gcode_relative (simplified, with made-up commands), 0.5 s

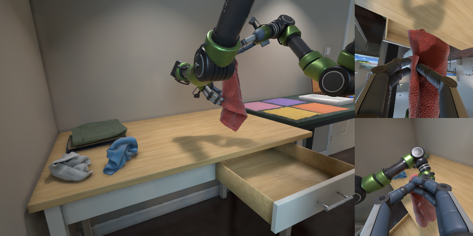R 524 -30 1233, 46 77 -44, 80 -57 -18, 0, tips 0 -5 142, 12 5 144, -12 6 144. L 540 19 1020, -72 -34 -60, 42 -91 0, 11, tips 0 14 145, 12 -14 146, -12 -13 146. Base. Camera -201 533 1184, 90 -36 -26, -38 -92 -5

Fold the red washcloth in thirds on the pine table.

T2 G91 G1 X0.0 Y0.0 Z0.0 A0.0 B0.0 C0.0 S10.1
